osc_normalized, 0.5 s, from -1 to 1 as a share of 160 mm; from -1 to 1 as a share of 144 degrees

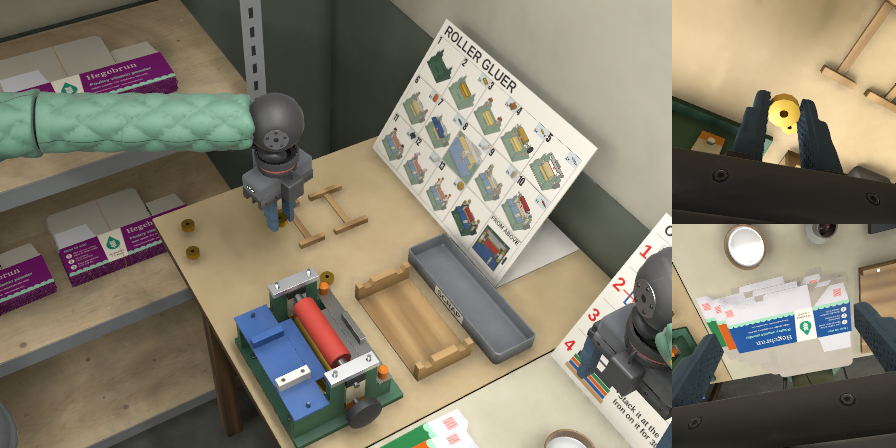R 752 2 303, 0 0 -100, 0 -100 0, 110. L 619 613 120, 0 0 -100, 97 26 0, 24. Base. Camera 226 -247 1103, 35 59 -73, 87 -49 1

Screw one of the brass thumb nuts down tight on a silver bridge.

[0.000, 0.000, 0.000, 0.000, 0.000, 0.000, -1.00, -0.077, -0.629, 0.226, 0.000, 0.000, 0.049, 1.00, 0.000, 0.000, 0.000]
